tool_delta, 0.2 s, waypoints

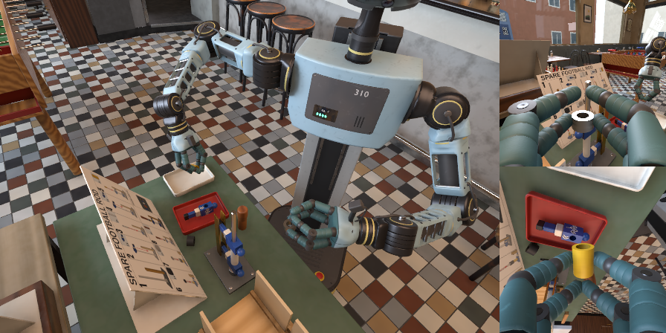R -154 679 674, 32 90 -28, 67 -1 75, 16, tips 18 -15 131, 19 17 131, -19 5 131, -19 -7 130. L 114 527 367, -99 0 15, 15 0 99, 4, tips 19 11 129, 19 -9 128, -19 -18 131, -19 19 131. Base. Camera 847, 2 70 71, 100 -3 0

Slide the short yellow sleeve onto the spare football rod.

R429473479501468502485t500508497i500487495m500488494r500511495 L484518496504500500499i500500500m500509497r500491497 B500500500
